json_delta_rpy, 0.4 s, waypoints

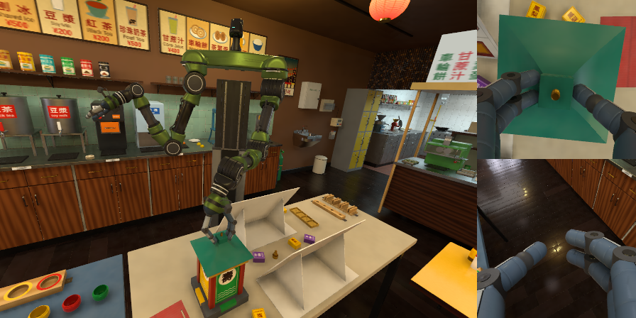R 268 -683 571, 9 -82 -56, -99 -10 0, 20, tips 0 -19 146, 12 18 146, -12 18 146. L 701 -6 254, 24 19 -95, 51 -86 -4, 33, tips 0 25 144, 12 -25 147, -12 -25 147. Base. Camera 1263 14 722, -95 3 -31, 1 100 7

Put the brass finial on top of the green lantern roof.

{"right": {"position": {"x": -0.2, "y": 0.2, "z": 0.3}, "rotation": {"roll": -0.1, "pitch": 0.0, "yaw": 0.0}, "grip": 0.15, "thumb": {"thumb_x": 0.0, "thumb_y": 0.1, "thumb_z": 0.0}, "index": {"index_x": 0.0, "index_y": -0.5, "index_z": -0.1}, "middle": {"middle_x": 0.0, "middle_y": 0.1, "middle_z": 0.0}}, "left": {"position": {"x": -0.5, "y": 1.3, "z": 45.0}, "rotation": {"roll": 0.0, "pitch": -0.1, "yaw": 0.0}, "grip": 0.36, "thumb": {"thumb_x": 0.0, "thumb_y": 6.4, "thumb_z": 1.0}, "index": {"index_x": 0.0, "index_y": -5.4, "index_z": 0.0}, "middle": {"middle_x": 0.0, "middle_y": -5.7, "middle_z": -0.1}}}
